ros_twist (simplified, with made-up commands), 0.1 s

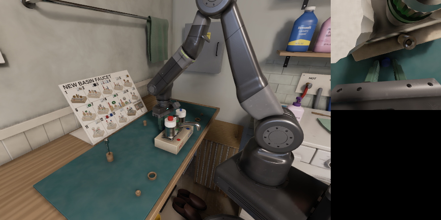R 483 154 33, 0 0 -100, -26 97 1, 32. Base. Camera -89 521 441, 76 -50 -42, -55 -83 0

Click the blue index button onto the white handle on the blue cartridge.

twist: {linear: {x: 0.000, y: 0.003, z: -0.005}, angular: {x: 0.00, y: 0.00, z: 0.00}}
gripper: {position: 0.032}
cmd_vel: {linear: {x: 0.000, y: 0.000}, angular: {z: 0.00}}
